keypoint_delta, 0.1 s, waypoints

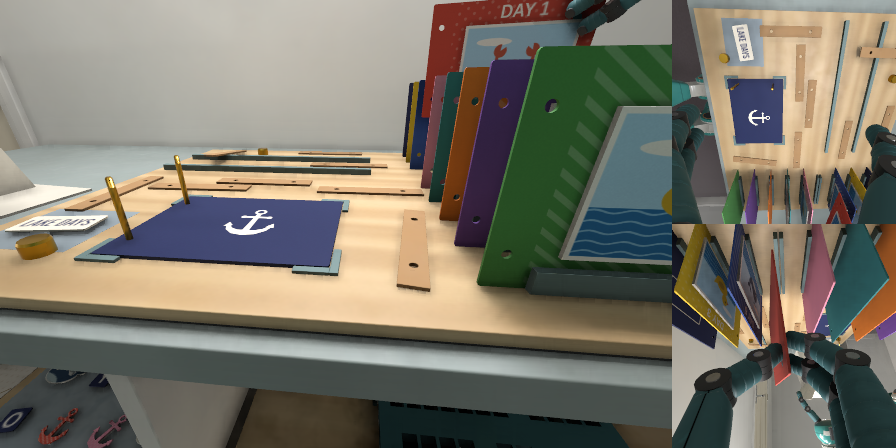R 272 -82 375, -70 71 6, -9 -1 -100, 0, tips 0 -8 145, 12 7 146, -12 5 146. L -159 -114 295, 0 100 4, 14 -4 99, 126, tips 0 82 141, 12 -80 143, -12 -80 143. Base. Head 13 25. Camera 899, 0 42 91, 100 0 0

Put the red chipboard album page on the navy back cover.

R499472500500499500500499500t500523486i500479489m500481490 L508504479513497501507502502t500500500i500500500m500500500 B500500500 E501499
